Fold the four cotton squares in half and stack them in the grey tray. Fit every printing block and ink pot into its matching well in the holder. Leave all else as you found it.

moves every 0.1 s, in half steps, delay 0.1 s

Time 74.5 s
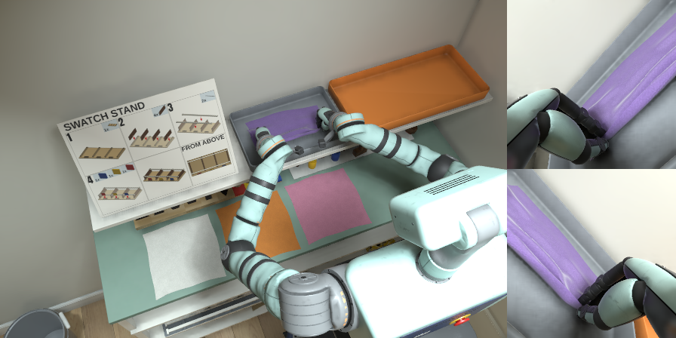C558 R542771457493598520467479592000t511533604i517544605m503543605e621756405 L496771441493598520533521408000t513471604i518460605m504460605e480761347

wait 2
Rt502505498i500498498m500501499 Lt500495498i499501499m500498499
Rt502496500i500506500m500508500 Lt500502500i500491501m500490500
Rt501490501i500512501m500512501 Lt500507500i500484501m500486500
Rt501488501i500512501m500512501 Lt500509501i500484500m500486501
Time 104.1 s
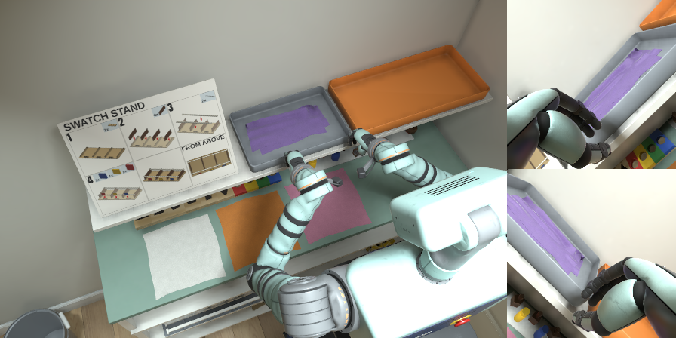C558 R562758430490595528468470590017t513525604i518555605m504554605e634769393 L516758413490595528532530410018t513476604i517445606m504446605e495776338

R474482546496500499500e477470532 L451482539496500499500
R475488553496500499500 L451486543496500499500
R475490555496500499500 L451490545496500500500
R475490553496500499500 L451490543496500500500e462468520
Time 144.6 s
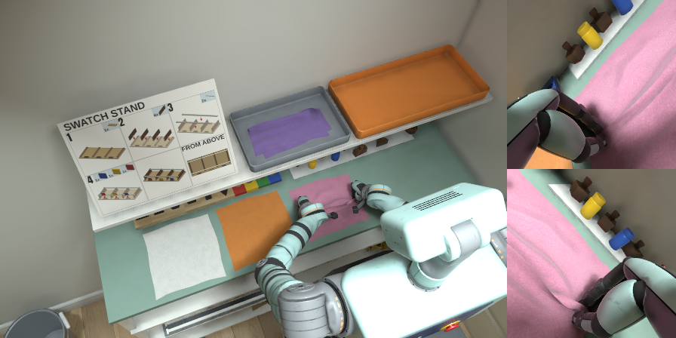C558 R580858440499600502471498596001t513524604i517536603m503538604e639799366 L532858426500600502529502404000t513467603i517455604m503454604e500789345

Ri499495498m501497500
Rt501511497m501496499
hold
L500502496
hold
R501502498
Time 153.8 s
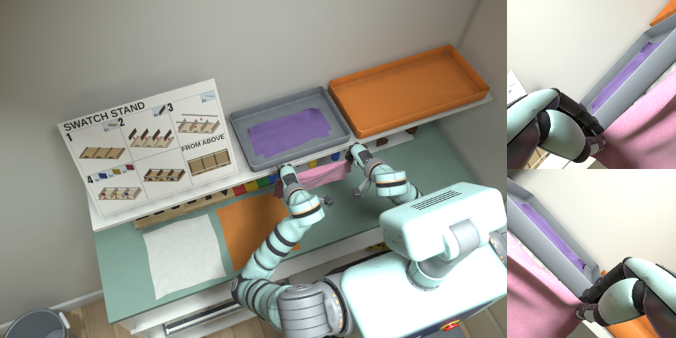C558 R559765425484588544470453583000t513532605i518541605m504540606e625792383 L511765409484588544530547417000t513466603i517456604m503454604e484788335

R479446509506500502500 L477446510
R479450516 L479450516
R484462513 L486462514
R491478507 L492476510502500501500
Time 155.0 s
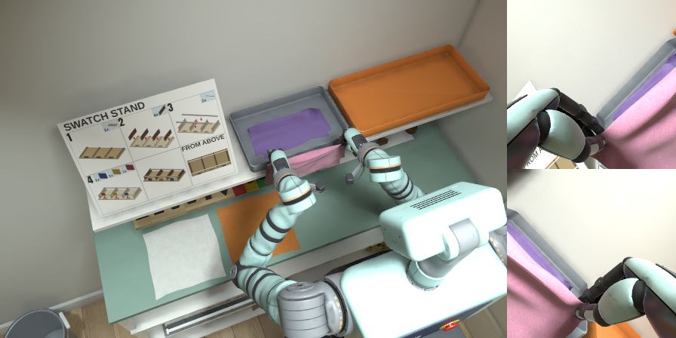C558 R554752429483587547471450582000t513532605i518541605m504540606e612785390 L505752413483587547529550418000t513466603i517456604m503454604e484783343

R501496496
R500496500e503494508 L502496501
R498498506e509490516 L499496508
R495498518496500499500e510482525 L495498519496500499500e490486509
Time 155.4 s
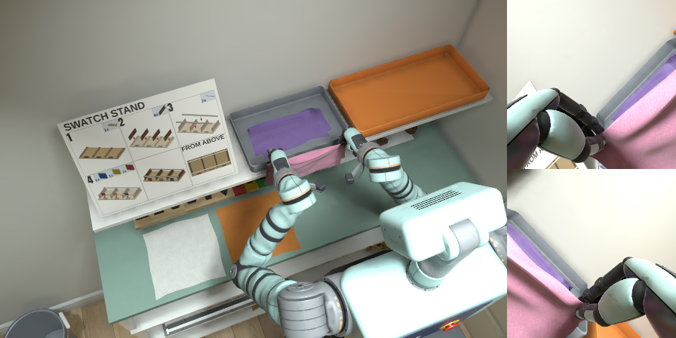C558 R553752429483587547471450581000t513532605i518541605m504540606e612785391 L505752413483587547529550418000t513466603i517456604m503454604e484783344

R490496531494500498500e512472535 L490498531494500498500e488482515
R487496540494500498500e518464543 L488496538494500498500e489478517
R487498540494500498500e515466538 L487496540494500498500e488480519
R488496538494500500500e506472528 L488494538494500498500
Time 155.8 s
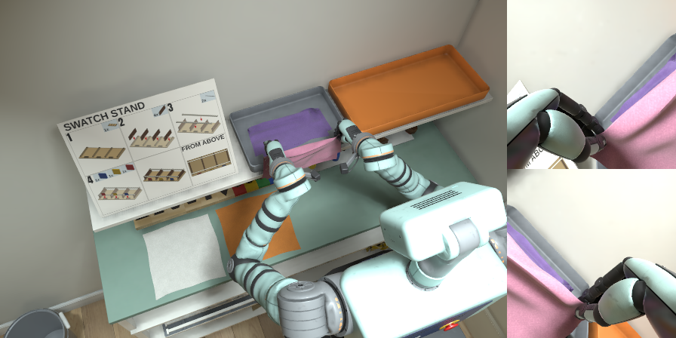C558 R551752437485589543470454584000t513532605i518541605m504540606e614779398 L502752421485589543530546416000t513466603i517456604m503454604e482780347

R489494539494500500500e497480518 L486496535494500498500
R488494538494500498500e493484512 L486496535496500499500
R486498535496500499500 L486496535496500499500
R488498532496500499500 L489498534494500498500
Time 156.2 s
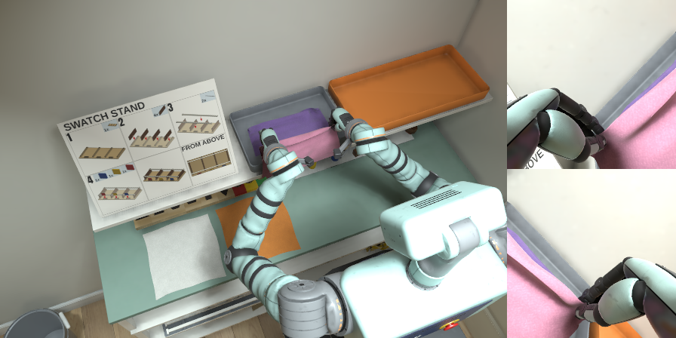C558 R547752446486591539469459586000t513532605i518541605m504540606e614774402 L499752430486591539531541414000t513466603i517455604m503454604e480775351

R490500531494500498500 L490500532494500498500
R490502531494500498500 L490500531494500498500
R491502529494498500500 L491502529494500498500
R492502527494498500500 L492502527496500499500
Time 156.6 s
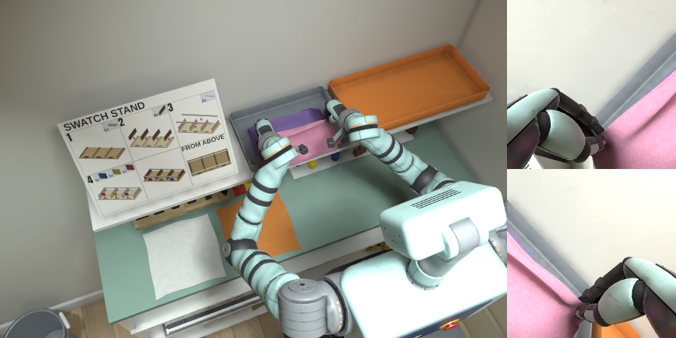C558 R545753453488593535469463588000t513532605i518541605m504540606e612770405 L496753437488593534532536412000t513466603i517455604m503454604e480771355

R492500527496500499500 L492502527496500499500
R493502525496500499500 L490502526494500498500
R493504525494500498500 L490504526494500498500
R493508525 L493508525496500499500
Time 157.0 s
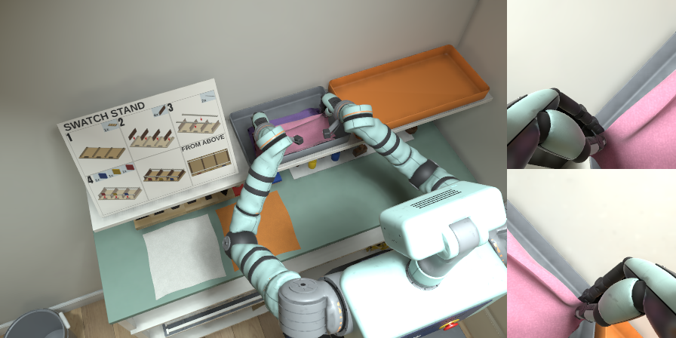C558 R543754459489595530468468589000t513532605i518541605m504540606e612766408 L494754444489595530532532411000t513466603i517455604m503454604e480767358

R492512521498500499500 L494512521
R493514519498500499500 L495514519498500499500
R494514517 L493514519
R495516518497500501500 L493516519
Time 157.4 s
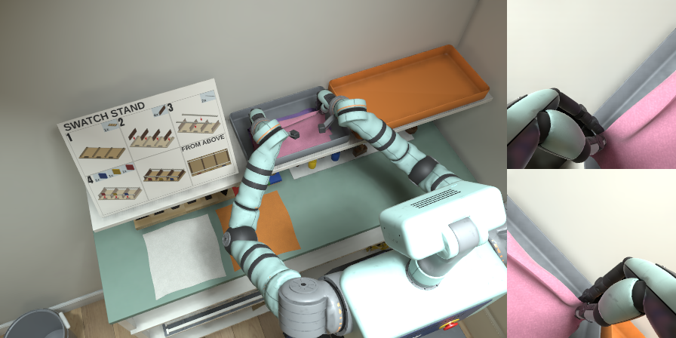C558 R541758465490596528468470590000t513532605i518541605m504540606e611763409 L492758449490596527533529410000t513466603i517455604m503454604e480765360

R495518518 L493516519498502499500
R495518518498500499500 L493516519
R495516519 L495518518498500499500
R493516519498500499500 L495518518
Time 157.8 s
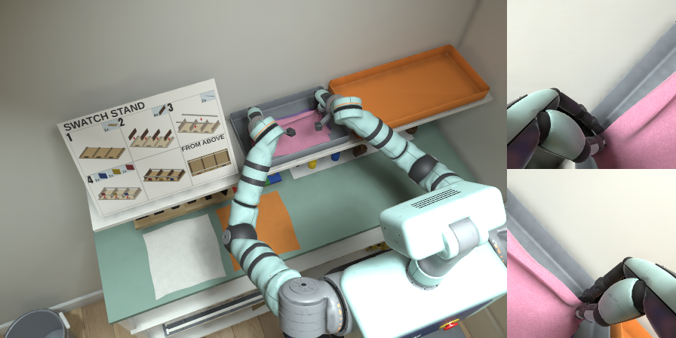C558 R539762469491596526468472590000t513532605i518541605m504540606e611762410 L490762454490596526532528409000t513466603i517455604m503454604e480764361

R494516517 L493516519
R495516518 L493516519498500499500
R495514518498500499500 L495514518
R497512514 L496512516
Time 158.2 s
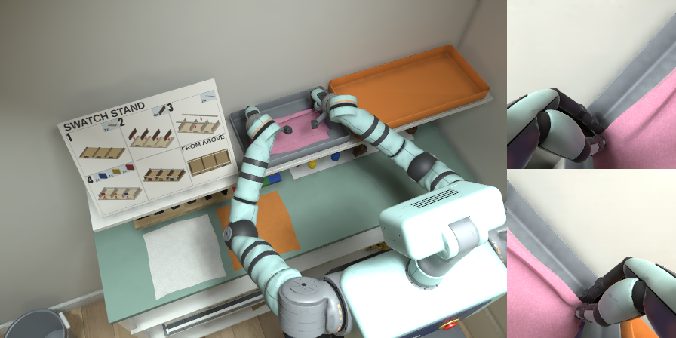C558 R537767474491596525468474591000t513532605i518541605m504540606e610761410 L488767459491597524533526409000t513466603i517455604m503454604e481762362

R496510511 L496510511
R496506509 L497506507
R498502506 L498502506
R500500500 L499500502
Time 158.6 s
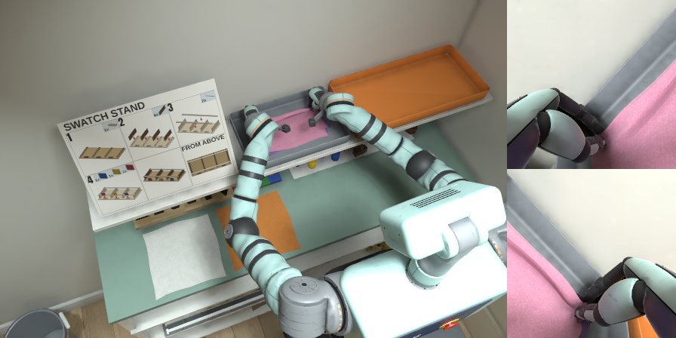C558 R536769477492597524467474591000t513532605i518541605m504540606e609759411 L487770462491597524533526409000t513466603i517455604m503454604e482761363

L503498499
R503498499
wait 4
R503496497 L503496497
hold
hold
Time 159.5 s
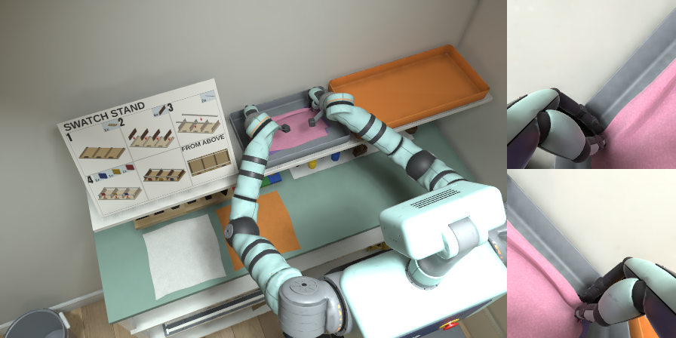C558 R536770477492597524467474591000t513532605i518541605m504540606e609759411 L488770462491597524533526409000t513466603i517455604m503454604e482761363

R501498496
Re504494506
hold
hold
hold
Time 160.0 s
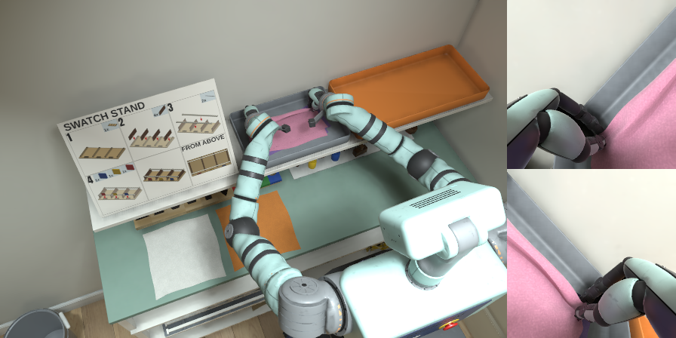C558 R536770477492597524467474591000t513532605i518541605m504540606e610759411 L488770462491597524533526409000t513466603i517455604m503454604e482762363

hold
Rt501510496i499496498m500499498 L501496496t501498499i500502499m500498500
Rt500500499i499507501m500508500 Lt500505501i500495500m500495501
Rt500493499i500514501m500513500 Lt500509502i500491501m500493502
Rt500491500i499512500m500513500 Lt500510502i500490501m500494501
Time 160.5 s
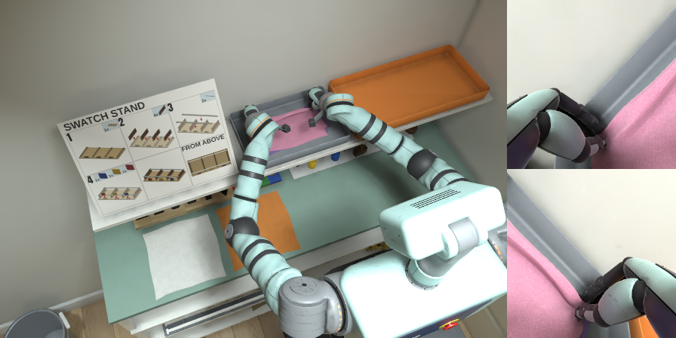C558 R536770477492597524467474591000t513532605i518543606m503542605e610759412 L488770462491597525533526409001t513467603i517455604m503452604e482762363

Rt500492500 Lt500506501i500494501
Rt500496500i500503499
Rt500499500m500501500
hold
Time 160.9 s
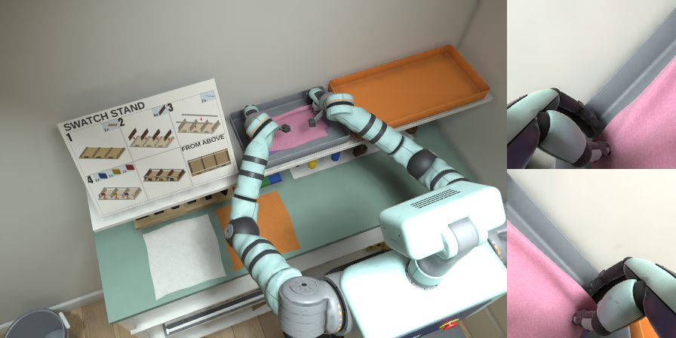C558 R536770477492597524467474591018t513524604i518555605m503555605e610759412 L488770462491597524533526409017t513475604i517446605m503446605e482762363

hold
R500496500 L501496498
R499494502i500499500 L500494500
R500492506502500501500 L499492502
R498492512 L500492504
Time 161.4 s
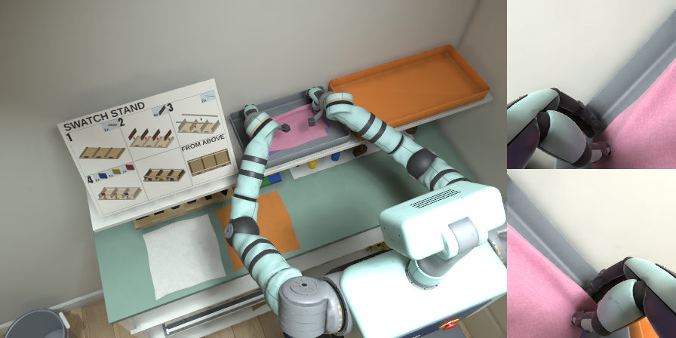C558 R536769478492597524467474591018t513524605i518555605m503555605e609758412 L487769462491597524533526409017t513475604i517446605m503446605e482761363

R496490511502500501500 L500492506502500501500
R496490511 L499492504
R498488512502500501500 L499488502502500501500
R499484508504500501500 L499484502504500501500
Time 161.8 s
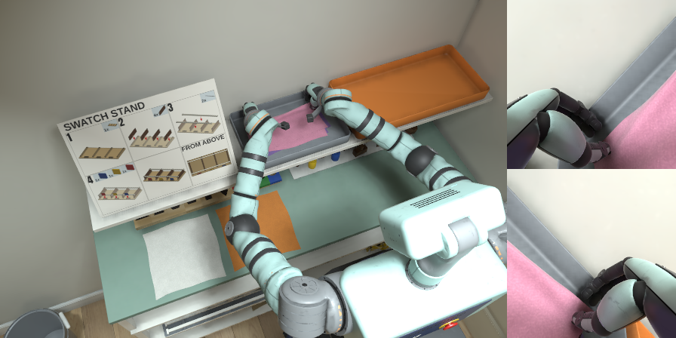C558 R535768481491596525467473591018t513524605i518554605m503555605e608756412 L487768464491596525532527409017t513475604i517446605m503446605e482760364

R499480504 L500480500
R502476501504500501500 L501474498504500501500
R504470495 L502468494e494486504
R505464487504500501500 L504464489502500501500e493488502
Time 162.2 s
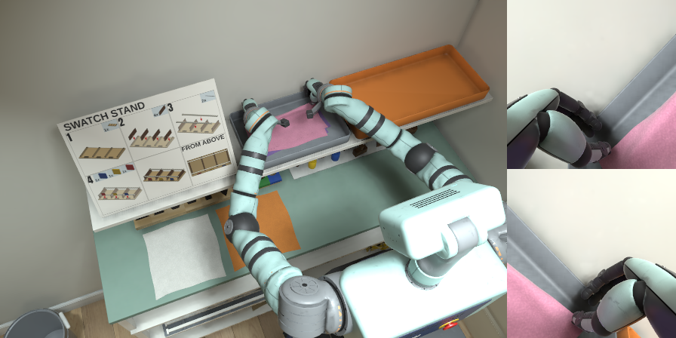C558 R535764482490596528468471590018t513524605i518554605m503555605e607754413 L487764465490596528532529410017t513475604i517446605m503446605e482759365

R508462473504500501500 L509464476504500501500e494498498
R515466461504500501500 L514466463504500501500
R520470448504500501500 L517470449504500501500
R522474436 L522472438504500501500
